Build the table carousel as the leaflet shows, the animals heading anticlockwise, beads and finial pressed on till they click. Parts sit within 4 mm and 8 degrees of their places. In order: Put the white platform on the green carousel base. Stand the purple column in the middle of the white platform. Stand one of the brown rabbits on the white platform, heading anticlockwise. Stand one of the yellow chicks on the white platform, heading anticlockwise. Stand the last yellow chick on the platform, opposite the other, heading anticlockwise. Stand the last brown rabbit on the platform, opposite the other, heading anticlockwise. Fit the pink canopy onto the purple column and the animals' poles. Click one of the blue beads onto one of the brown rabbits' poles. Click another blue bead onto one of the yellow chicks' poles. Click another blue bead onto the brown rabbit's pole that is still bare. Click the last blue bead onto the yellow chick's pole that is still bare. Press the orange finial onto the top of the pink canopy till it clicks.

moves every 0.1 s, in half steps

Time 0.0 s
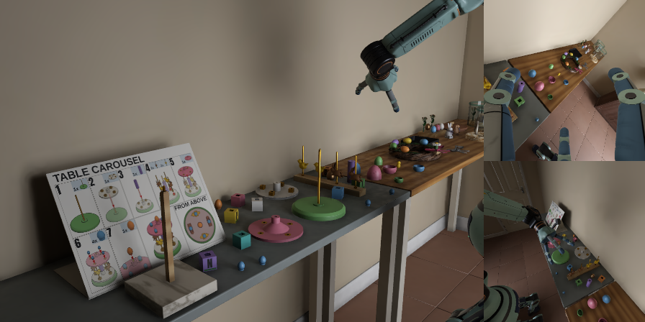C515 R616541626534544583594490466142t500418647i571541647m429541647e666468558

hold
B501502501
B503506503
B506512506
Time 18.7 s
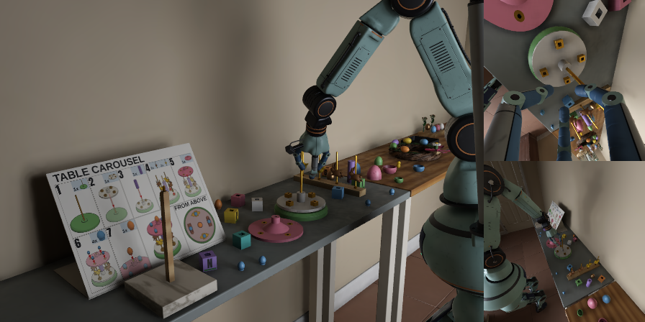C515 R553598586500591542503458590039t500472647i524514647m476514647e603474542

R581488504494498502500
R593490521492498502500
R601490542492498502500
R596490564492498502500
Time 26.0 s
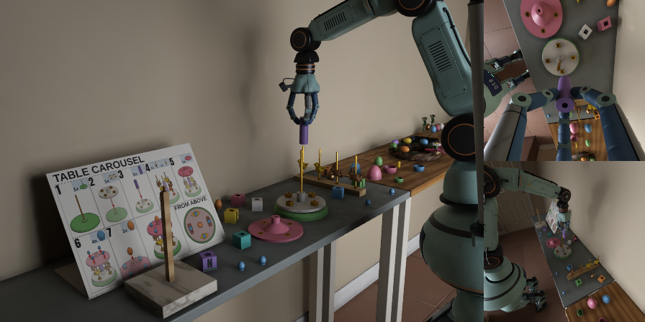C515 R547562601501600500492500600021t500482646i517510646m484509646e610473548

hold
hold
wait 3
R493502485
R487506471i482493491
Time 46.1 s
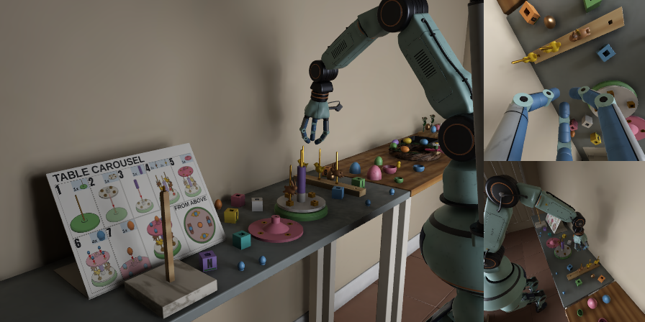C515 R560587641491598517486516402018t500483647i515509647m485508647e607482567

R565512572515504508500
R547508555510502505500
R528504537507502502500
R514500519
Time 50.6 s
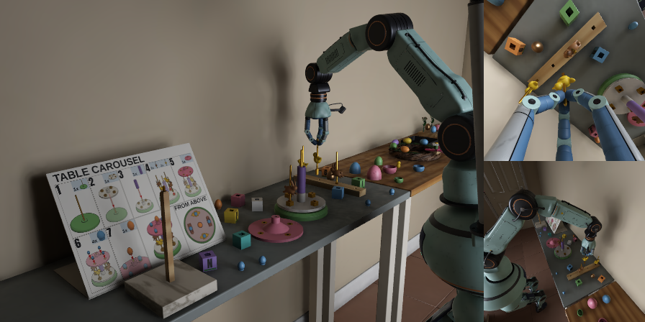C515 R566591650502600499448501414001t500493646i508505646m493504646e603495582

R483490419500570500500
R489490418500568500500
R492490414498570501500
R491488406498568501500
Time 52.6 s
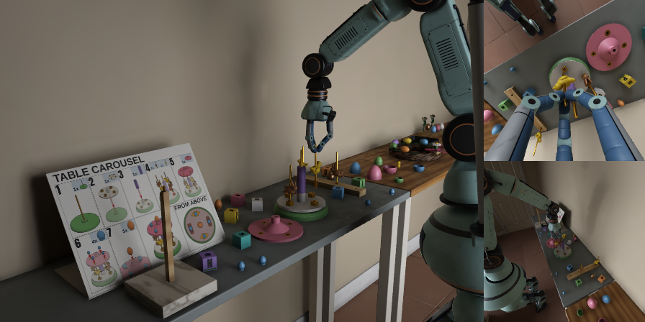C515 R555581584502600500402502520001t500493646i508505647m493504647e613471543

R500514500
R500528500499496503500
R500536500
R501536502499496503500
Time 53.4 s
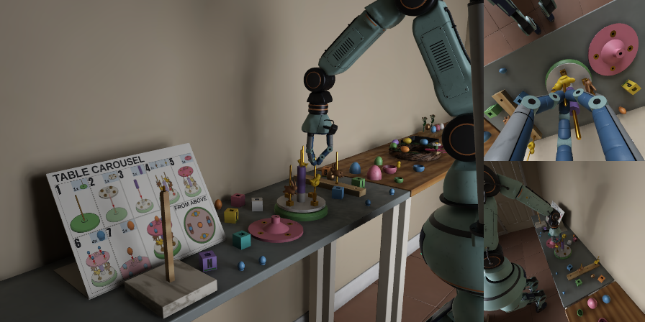C515 R555591584499600498401499515001t500493646i508505647m493504647e609473546

hold
R500500500
hold
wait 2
R498504501
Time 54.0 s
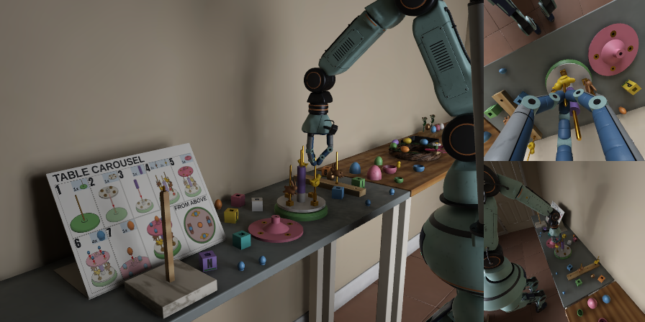C515 R555591584499600498401499515001t500493646i508505647m493504647e609473546

R499510503
R499512503
R500510500
R500506500
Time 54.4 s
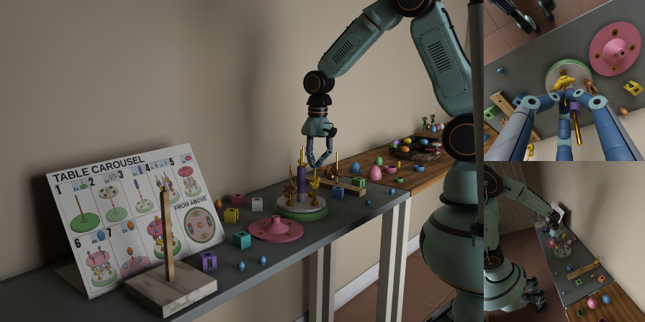C515 R555593585499600498401499515001t500493646i508505647m493504647e608474547

hold
hold
R500514500
R500526500
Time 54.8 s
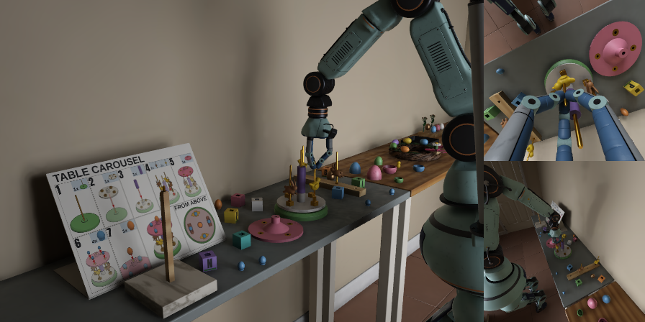C515 R555595585499600498401499515001t500493646i508505647m493504647e607474548

R500518500
hold
Rt500508496i487493491m513494492
hold
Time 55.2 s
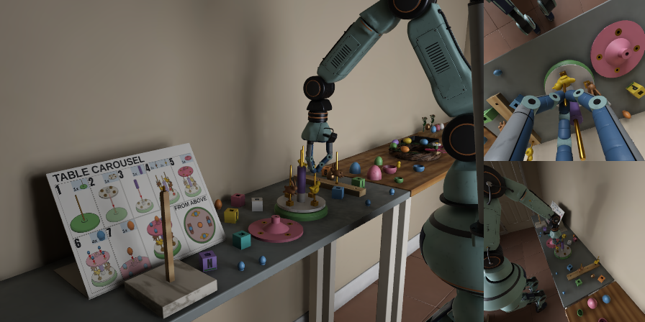C515 R555597585499600498401499515001t500493646i508505646m493504647e606475549

Rt500506497i490494494m510495494
Rt500502499i496498498m503498498
Rt500499500i501501500m499501500
Rt500497500i503502500m497502500
Rt500495500i504503500m496503500
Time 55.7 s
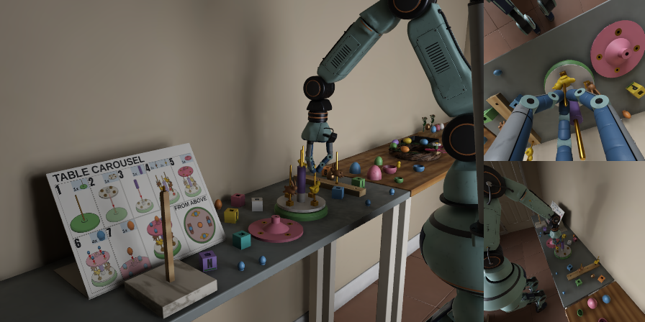C515 R555597585499600498401499515006t500490646i510506646m490506647e606475549

Ri503502500
Rt500497500
Rt500498500
Ri500499500
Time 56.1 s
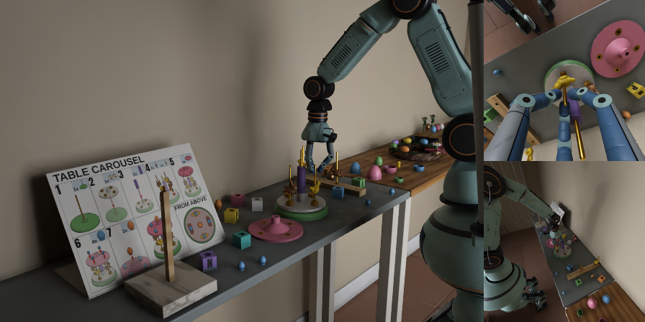C515 R555597585499600498401499515013t500486646i513508646m488507647e606475549

hold
hold
hold
hold
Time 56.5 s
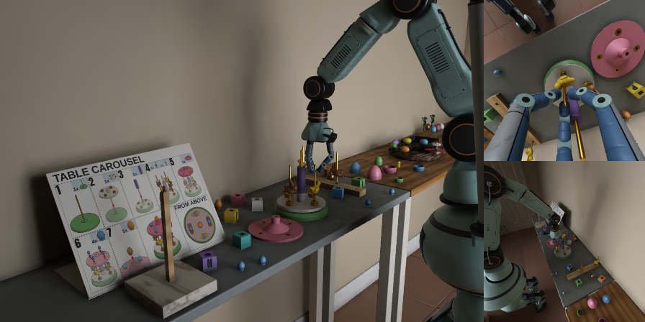C515 R555597585499600498401499515013t500486646i513507646m488508647e606475549

hold
R500480500t500497500i503502500m497501500
R501460502
R508452518503506501500
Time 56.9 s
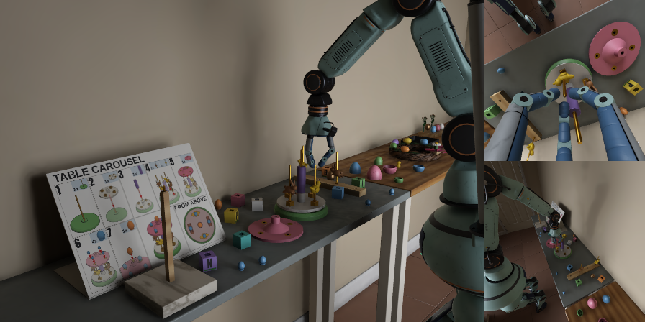C515 R555592585499600499401499516018t500483646i515508646m485508647e608474547

R517458541505512503500
R522474577508520504500
R522490604509524503500
R520500617510524505500
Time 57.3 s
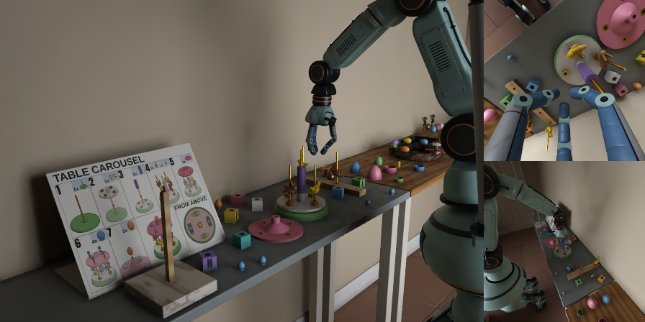C515 R559587604496600504405495531019t500483646i515509646m485509647e611473549

R515504621511524507500
R509504623511526507500
R504504620511526507500
R500504621511526509500
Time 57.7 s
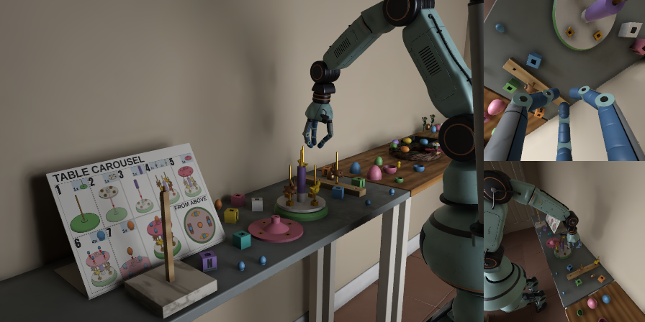C515 R561587630492599512413487548019t500483646i515509646m485509647e608478561

R497502625511526509500
R497502623511524509500
R497504618509524510500
R497506610509522510500
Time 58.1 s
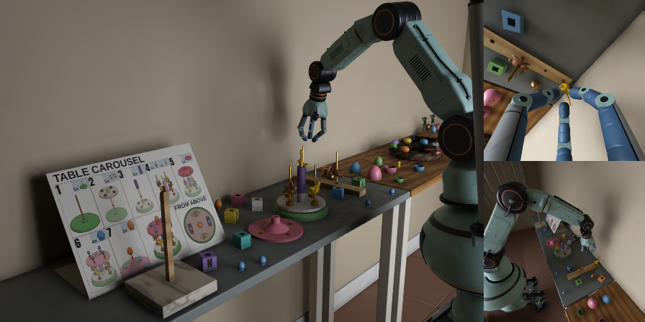C515 R560588657488597520425478562019t500483646i515509646m485509647e605487574

R497506597509520510500
R499506571507514508500
R500506548506510505500
R499504523
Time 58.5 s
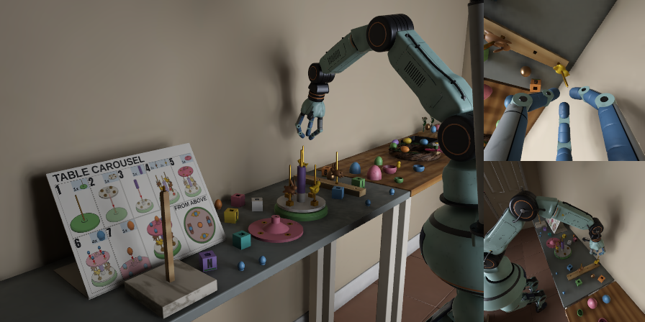C515 R560589671487596525432472568019t500483646i515509646m485509647e604495583

hold
hold
hold
hold
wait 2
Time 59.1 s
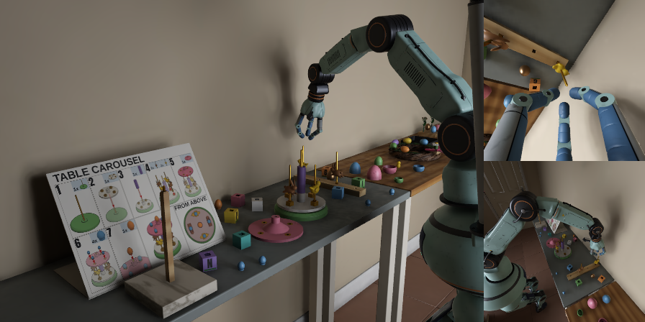C515 R560589671486596526432472568019t500483646i515509646m485509647e604496584

R496508508493500498500
R492518513486498496500
R488530521481498493500
R486534521479498492500
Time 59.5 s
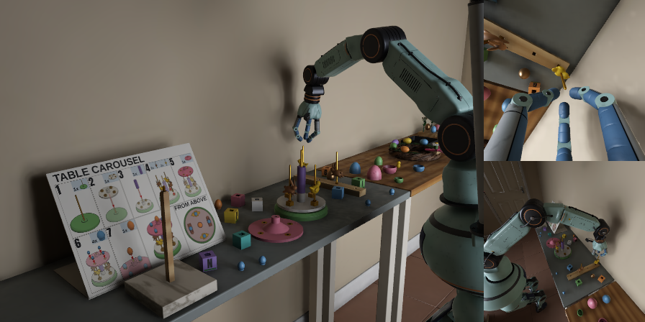C515 R558593674489598517431480569019t500483646i515509646m485509647e602503590

R490538514481498493500
R495538506489498497500
R501536502496500499500
R500532500
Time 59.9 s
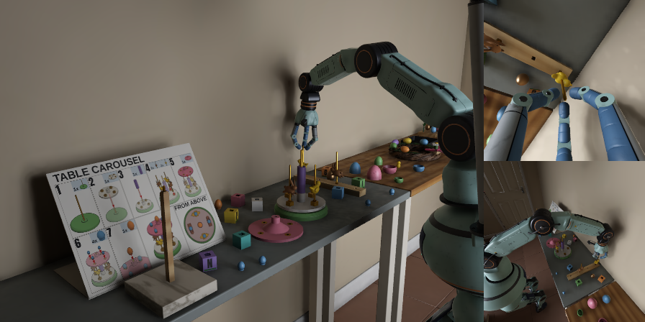C515 R557602676493599508430489570019t500483646i515509646m485509647e599515597

R500518500
R500506500
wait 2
Rt500505500i496498500m505497500
hold
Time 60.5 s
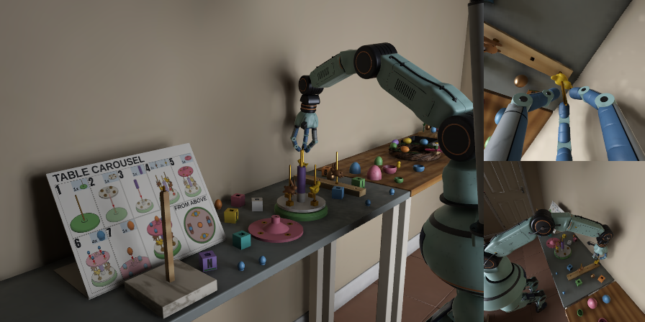C515 R557603676492599508430489570019t500483646i515509646m485508647e599515597

Rt500505500i496498500m505497500
Rt500505500i496497500m505497499
Rt500505500i496497500m505497499
Rt500505500i496497500m505497500
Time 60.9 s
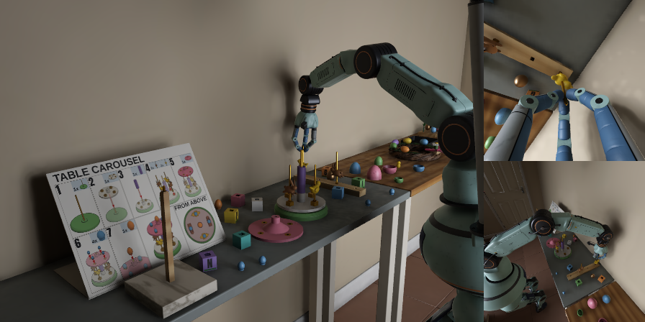C515 R557603676492599508430489570004t500491647i510506647m492505647e599515597

Rt500500499i499499499m501500499
Rt500503497i494497496m505497496
Rt500507495i489494493m510495493
Rt500510495i487493492m512493492
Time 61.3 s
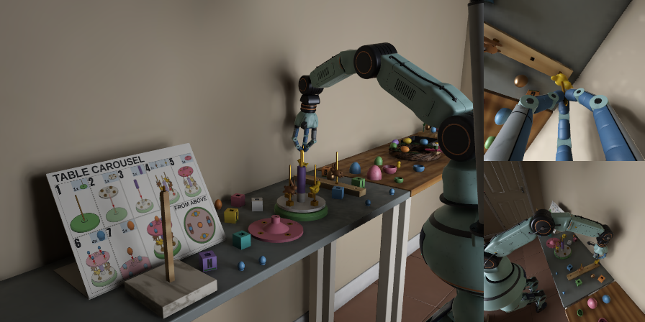C515 R557603676492599508430489570002t500492646i509505646m493504646e599515597

Rt500509496m511494493
hold
Ri488493493
hold
hold
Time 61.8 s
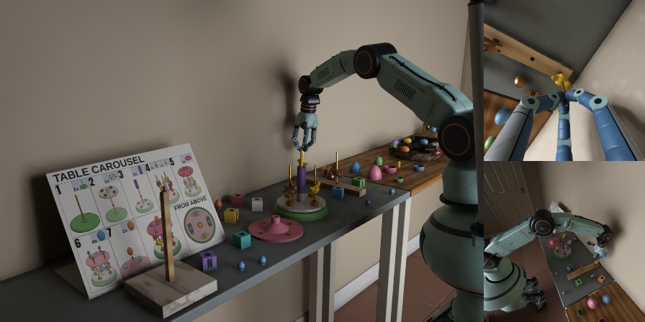C515 R557603676492599508430489570001t500493646i509505646m493503646e599515597

R500482500
R500460500500498500500
R499446496499490498500
R496440487499478498500
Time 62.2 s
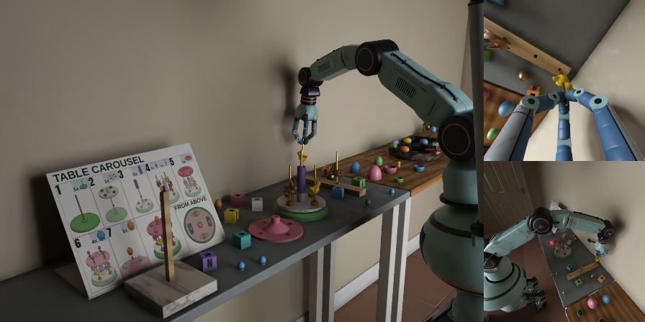C515 R557596675493599507427490568001t500493646i509505646m493503646e600513596

R487440460499462496500
R478442429501448496500
R471458407501440496500m512495494
R468476397499438496500
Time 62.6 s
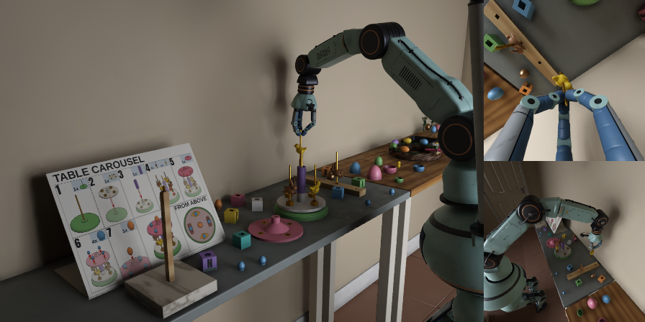C515 R552584658493600504405492532001t500493646i509505646m493503646e599501586

R467488395497438497500
R467494395497440497500
R466496393497440497500
R466498391497438499500
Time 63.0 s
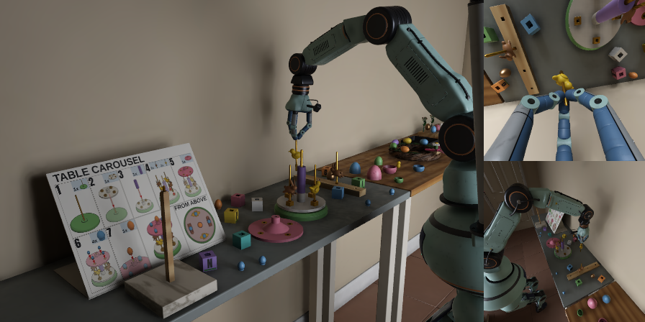C515 R545582638494600500401494492001t500493646i509505646m493503646e599490573

R466498391497438499500
R469498394498440501500
R473496406498446501500
R475494420498454501500
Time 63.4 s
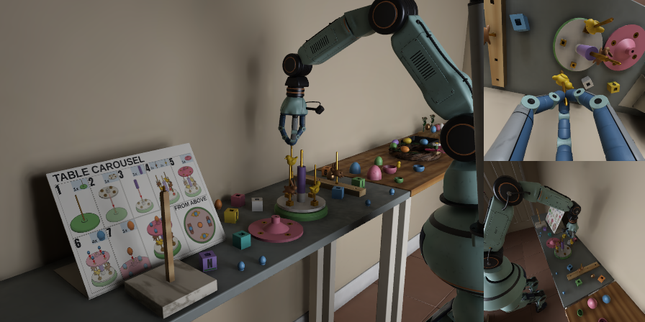C515 R538582613495600496417493445001t500493646i509505646m493503646e599484562

R481494441498464501500
R487496460498476501500
R494498481498488501500
R498500494
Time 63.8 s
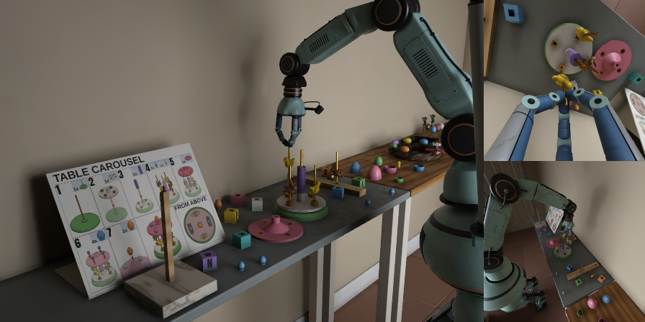C515 R536581605495600495426493433001t500493646i509505646m493503646e599482558

R500500500498500501500
hold
hold
hold
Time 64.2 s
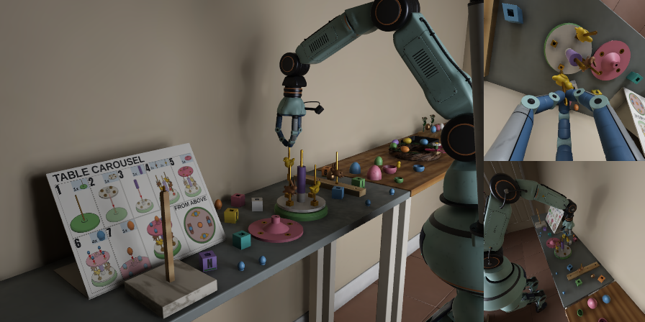C515 R536581605495600494426492433001t500493646i509505646m493503646e599482558

hold
R500520500500498500500
R498542501498498501500
R498546501498498501500m512496493
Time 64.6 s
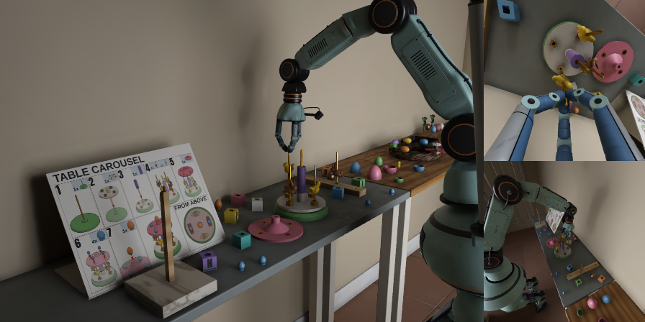C515 R536587605495600493427491432001t500493646i509505646m493503646e597483559

R500540500498496501500
R500524500
hold
hold
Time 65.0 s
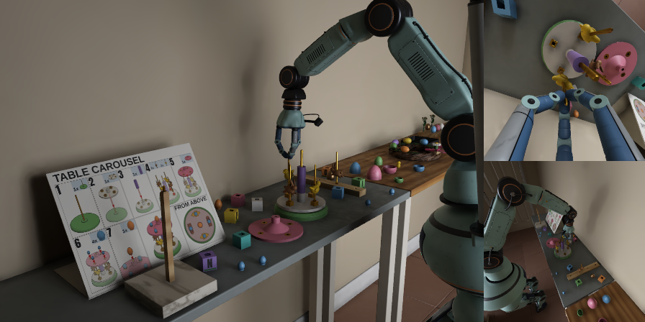C515 R536591605494600492428491431001t500493646i509505646m494504646e596485561

hold
hold
hold
hold
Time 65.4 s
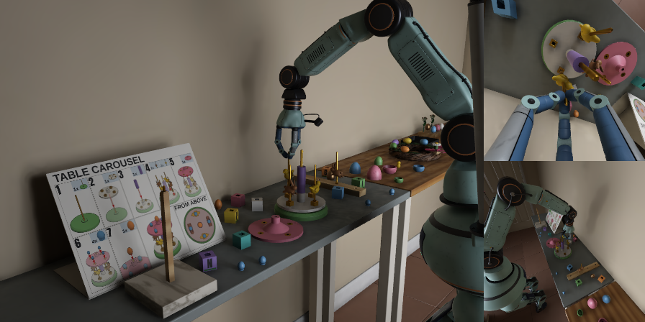C515 R536591605494600492428491431001t500493646i509505646m494504646e596485561

R500504500
R502510499
R502512499
R501510502
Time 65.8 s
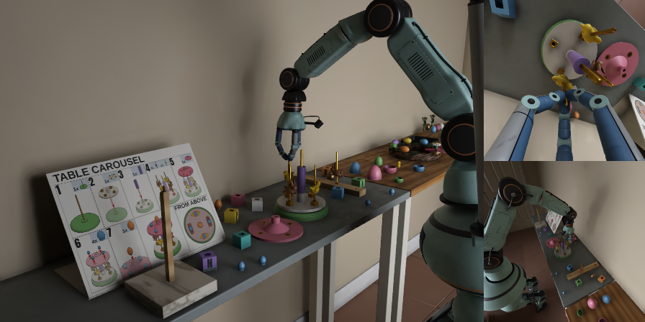C515 R536593605494600492428490431001t500493646i509505646m494504646e595485562

R500506500t500507496i487493492
R500502500
hold
hold
R500514500
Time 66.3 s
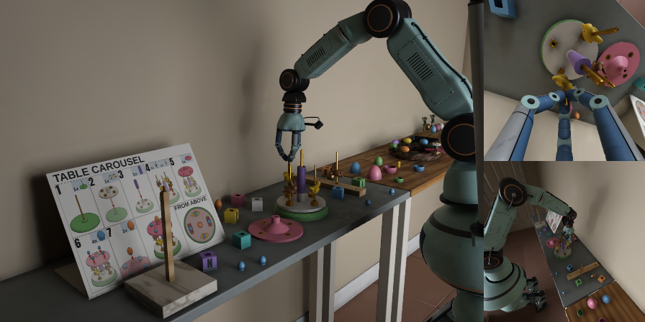C515 R536594605494600492428490431001t500493646i509505646m494504646e595486562

R500526500
R500518500
hold
R500500500
hold
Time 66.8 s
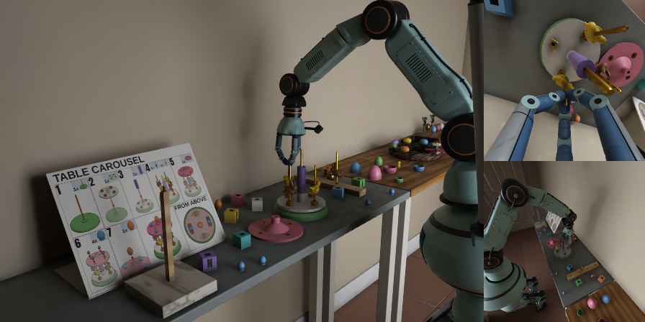C515 R536597605494600492428490431001t500493646i509505646m494504646e594487563

Rt500505498i490495495m509497495
Rt500502499i497498498m503499498
Rt500499500i501500500m499501500
Rt500497500i503502500m497502500
Rt500495500i504502500m496502500
Rt500494500i505503500m494503500
Ri502501500
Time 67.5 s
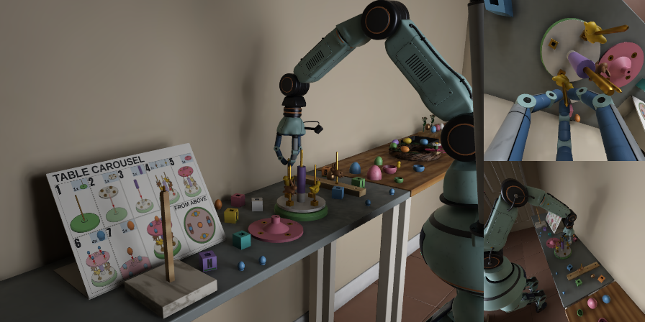C515 R536597605494600492428490431011t500487646i513507646m489506646e594487563

hold
hold
hold
hold
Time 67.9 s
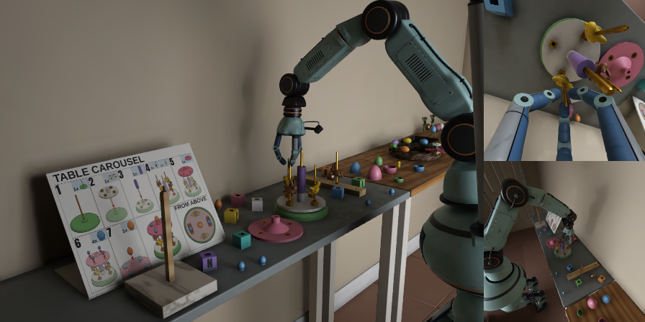C515 R536597605494600492428490431015t500485646i514508646m486508646e594487563

hold
R500482500
R503462501
R508446504504496501500
